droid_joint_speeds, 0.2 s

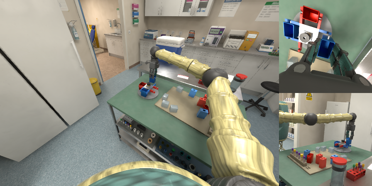R joints 95 39 90 69 92 95 -14, 927 -318 168, -1 -1 -100, 69 -72 0, 39. Torso joints 637. Base. Head -12 40. Camera 134 -18 635, 75 -15 -64, -20 -98 0

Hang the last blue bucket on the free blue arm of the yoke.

[0.01, -0.15, -0.10, -0.19, -0.01, 0.17, -0.01, 0.73, 0.000, 0.000, 0.000, 0.00, 0.00, 0.00]
